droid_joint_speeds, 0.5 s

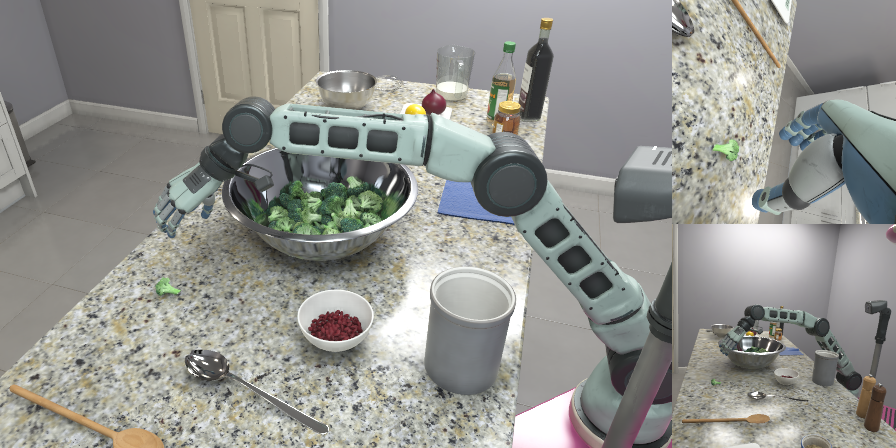R joints -49 36 13 50 5 53 -61, 708 637 163, 45 10 -89, -29 95 -4, 58, tips 13 8 105, 18 77 106, 3 79 105, -10 80 102, -24 81 89. Camera -159 768 732, 74 -36 -57, -44 -90 -1

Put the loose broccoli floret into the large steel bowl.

[-0.06, 0.27, 0.02, -0.08, -0.13, -0.17, -0.26, 0.19, 0.000, -0.018, -0.002, 0.000, 0.004, -0.002, 0.000, -0.003, 0.000, 0.000, 0.000, 0.000, 0.002, -0.001, 0.001]
